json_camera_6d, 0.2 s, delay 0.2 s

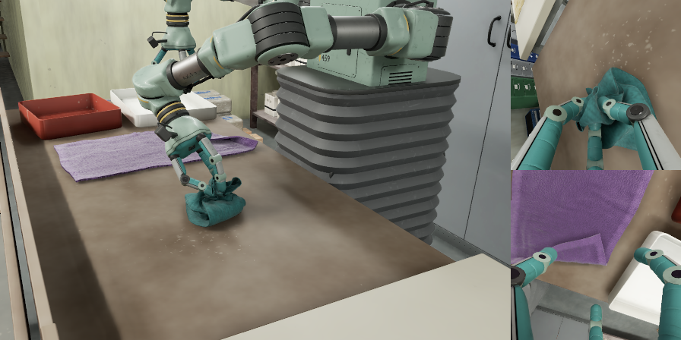R -208 -242 1367, -2 93 36, -37 -35 86, 110, tips 0 -63 147, 54 32 147, -54 32 147. L -76 33 943, 51 84 -19, -85 47 -25, 7, tips 0 9 147, 7 -8 148, -12 -9 145. Base. Camera 440, 2 -93 -37
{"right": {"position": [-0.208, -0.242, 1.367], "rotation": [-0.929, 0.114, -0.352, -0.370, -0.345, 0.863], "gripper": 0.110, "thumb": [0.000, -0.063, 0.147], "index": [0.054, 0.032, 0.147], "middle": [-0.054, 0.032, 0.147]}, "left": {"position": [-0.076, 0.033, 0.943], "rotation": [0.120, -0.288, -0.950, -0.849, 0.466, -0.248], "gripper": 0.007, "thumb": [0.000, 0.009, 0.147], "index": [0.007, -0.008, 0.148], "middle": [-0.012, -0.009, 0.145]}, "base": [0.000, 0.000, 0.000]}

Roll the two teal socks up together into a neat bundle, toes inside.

{"right": {"position": [-0.207, -0.242, 1.366], "rotation": [-0.929, 0.113, -0.352, -0.369, -0.346, 0.862], "gripper": 0.142, "thumb": [0.000, -0.081, 0.147], "index": [0.071, 0.041, 0.147], "middle": [-0.071, 0.040, 0.147]}, "left": {"position": [-0.077, 0.032, 0.942], "rotation": [0.237, -0.066, -0.969, -0.910, 0.336, -0.245], "gripper": 0.058, "thumb": [0.000, 0.036, 0.146], "index": [0.033, -0.019, 0.146], "middle": [-0.033, -0.018, 0.147]}, "base": [0.000, 0.000, 0.000]}
